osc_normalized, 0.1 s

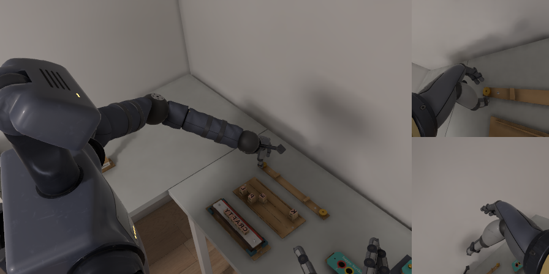R 418 -277 1305, 50 87 3, 85 -50 20, 96, tips 15 -12 123, 21 106 124, 4 106 125, -13 107 122, -28 104 102. L 639 327 861, 4 3 -100, -74 -68 -5, 42, tips 15 -19 124, 24 -75 125, 6 -76 125, -10 -40 66, -21 -39 59. Camera 145 -516 1878, 24 70 -67, 90 -42 -12

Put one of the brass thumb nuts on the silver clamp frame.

[0.000, 0.000, 0.000, 0.000, 0.000, 0.000, -1.00, 0.000, 0.000, 0.000, 0.000, 0.000, 0.000, 0.000, 0.000, 0.000, 0.000, 0.000, 0.000, 0.000, 0.000, 0.000, 0.001, 0.000, -0.019, 0.010, -0.007, 0.000, 0.13, 0.000, 0.000, 0.000, 0.000, 0.000, 0.000, 0.000, 0.000, 0.000, 0.000, 0.000, 0.000, 0.000, 0.000, 0.000]
